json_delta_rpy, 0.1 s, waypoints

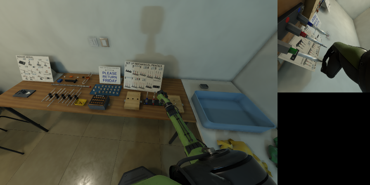R 626 -395 166, 82 -57 7, 54 81 25, 0, tips 16 39 106, 19 52 109, 7 45 63, -10 43 56. Base. Head -17 45. Camera 125 -22 738, 67 -20 -71, -29 -96 0

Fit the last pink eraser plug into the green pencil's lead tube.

{"arm": {"position": {"x": -2.3, "y": -1.5, "z": -9.7}, "rotation": {"roll": 1.3, "pitch": -0.1, "yaw": 0.2}, "thumb": {"thumb_x": 4.6, "thumb_y": 22.4, "thumb_z": -17.4}, "index": {"index_x": 5.0, "index_y": -22.0, "index_z": -20.0}, "middle": {"middle_x": 0.0, "middle_y": 0.0, "middle_z": 0.6}, "ring": {"ring_x": 0.0, "ring_y": 0.2, "ring_z": 0.6}}, "base": {"forward": -0.1, "left": 0.0, "turn_left": 0.0}, "head": {"pan": 0.3, "tilt": 0.3}}
